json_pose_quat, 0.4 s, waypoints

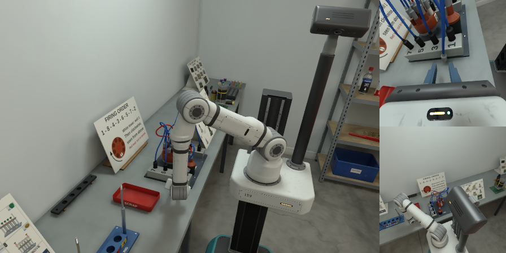R 107 -384 860, -78 -31 -54, -17 94 -30, 29. Base. Camera 1104 -61 1716, -86 -24 -45, -30 95 6
{"arm": {"position": [0.107, -0.384, 0.860], "rotation": [0.445, 0.007, -0.878, 0.174], "gripper": 0.029}, "base": [0.000, 0.000, 0.000]}

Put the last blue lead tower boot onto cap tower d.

{"arm": {"position": [0.058, -0.400, 0.833], "rotation": [0.469, 0.010, -0.867, 0.167]}}
